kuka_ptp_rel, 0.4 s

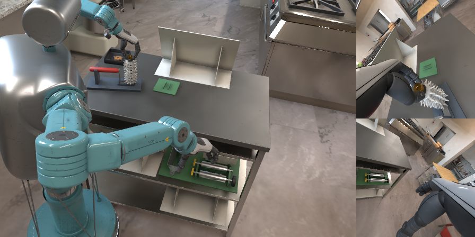R joints 39 120 -39 128 92 -38 27, 386 -442 197, 0 0 -100, 100 0 0, 96, tips 15 -12 123, 21 106 124, 4 106 125. L joints 134 74 -121 132 71 -61 51, 444 279 179, -1 1 -100, -98 20 1, 18, tips 15 -29 124, 23 -62 126, 6 -62 125. Torso joints 291. Base. Camera 2 -919 904, 40 64 -66, 88 -46 9

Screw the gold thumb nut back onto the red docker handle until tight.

R: PTP_REL {A1 0.01, A2 0.08, A3 0.06, A4 0.04, A5 0.07, A6 -0.01, A7 0.01}
L: PTP_REL {A1 -5.95, A2 0.33, A3 4.78, A4 -13.91, A5 34.32, A6 5.43, A7 -63.00}
L: GRIP(3.3)
